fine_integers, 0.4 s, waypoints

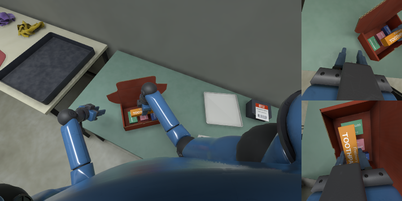R 472 -48 117, 0 17 -99, 100 2 0, 39. L 504 200 163, 45 -41 -80, -63 -77 4, 35. Base. Head -12 61. Camera 94 -14 927, 47 -10 -88, -21 -98 0
47235,-4797,11702,-21148,-21496,-1846,3920,50355,19971,16341,26088,-9106,8547,3534,0,0,0,-2103,10659

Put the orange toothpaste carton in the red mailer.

47577,-4791,6735,-21149,-21497,-1834,3340,50393,20016,16255,25984,-9149,8608,3534,-33,-76,-2,-2098,10659
